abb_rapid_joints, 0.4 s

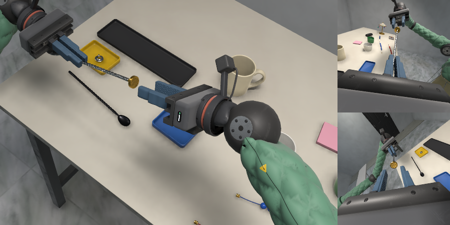R joints -15 100 29 115 -35 37 162, 702 -406 321, 55 76 -34, 65 -65 -41, 37. L joints 68 -4 -34 65 -62 91 -57, 818 -246 256, -58 -80 -12, -81 58 0, 6. Torso joints 468. Camera 238 -401 922, 57 -5 -82, 4 -100 9
T_ROB_R: MoveAbsJ [-14.8,100.4,28.9,114.6,-34.6,37.0,161.9], vmax, fine, tool0;
T_ROB_R: g_MoveTo 36.8;
T_ROB_L: MoveAbsJ [67.9,-3.7,-34.1,64.8,-61.6,90.8,-57.2], vmax, fine, tool0;
T_ROB_L: g_MoveTo 5.6;
Set_torso [467.8];

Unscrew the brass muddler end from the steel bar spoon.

T_ROB_R: MoveAbsJ [-15.3,100.8,29.0,114.6,-34.2,36.5,161.5], vmax, fine, tool0;
T_ROB_L: MoveAbsJ [67.8,-3.8,-34.1,64.8,-61.6,90.7,-57.2], vmax, fine, tool0;
T_ROB_L: g_MoveTo 0.2;
